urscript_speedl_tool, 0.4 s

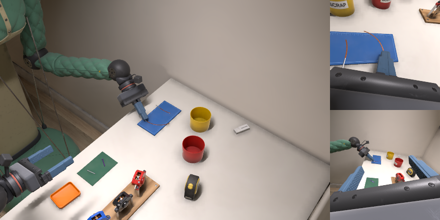R -295 861 625, 69 7 72, 68 -41 -61, 110. L -69 1085 978, 49 57 -66, -80 0 -59, 0. Camera 1105, 1 73 68, 100 -1 0

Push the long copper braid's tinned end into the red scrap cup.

speedl(in_tool([0.001, -0.001, 0.000, 0.00, 0.00, 0.00]), a=5) # right
rq_move(0) # right
speedl(in_tool([0.003, 0.002, 0.018, 0.00, 0.00, 0.00]), a=5) # left
rq_move(255) # left
